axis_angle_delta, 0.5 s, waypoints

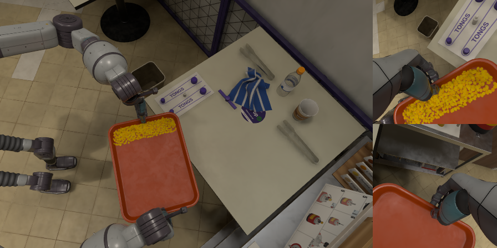R 811 -295 862, -11 56 -82, 15 -80 -58, 0, tips 22 56 151, 33 76 153, 8 75 153. L 733 100 863, 11 -57 -81, 15 -80 58, 0, tips 22 -55 151, 33 -74 154, 8 -73 153. Base. Camera 869 -290 1884, 5 33 -94, 100 -6 3

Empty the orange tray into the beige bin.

right position: -0.1 -0.1 0.1; rotation: -0.65 0.02 -0.76 0.7; thumb: 0.1 1.8 -0.8; index: -0.2 -1.2 -0.4; middle: 0.0 -1.1 -0.5
left position: 0.0 0.3 0.1; rotation: -0.10 0.45 -0.89 0.5; thumb: 0.2 -2.0 -0.9; index: -0.2 1.1 -0.4; middle: 0.0 0.9 -0.4
base: -5.4 8.7 -5.8
